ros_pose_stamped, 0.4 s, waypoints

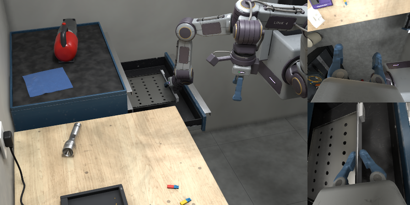R 294 -495 99, 27 -71 -65, -96 -19 -20, 5. L 344 303 600, 3 -1 -100, -42 -91 -1, 72. Base. Camera 843 1209 1275, -22 -78 -58, -96 27 0
right_pose: {position: {x: 0.2943, y: -0.4950, z: 0.0986}, orientation: {x: 0.674, y: -0.608, z: 0.374, w: 0.192}}
right_gripper: {position: 0.0054}
left_pose: {position: {x: 0.3442, y: 0.3028, z: 0.6001}, orientation: {x: 0.977, y: -0.213, z: 0.016, w: 0.001}}
left_gripper: {position: 0.0720}
base: {forward: 0.0000, left: 0.0000, turn_left: 0.000}

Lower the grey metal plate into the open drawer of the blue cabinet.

right_pose: {position: {x: 0.3201, y: -0.4982, z: 0.0371}, orientation: {x: 0.674, y: -0.608, z: 0.378, w: 0.184}}
right_gripper: {position: 0.0000}
left_pose: {position: {x: 0.3444, y: 0.3027, z: 0.6000}, orientation: {x: 0.977, y: -0.213, z: 0.016, w: 0.001}}
base: {forward: 0.0002, left: 0.0000, turn_left: 0.000}
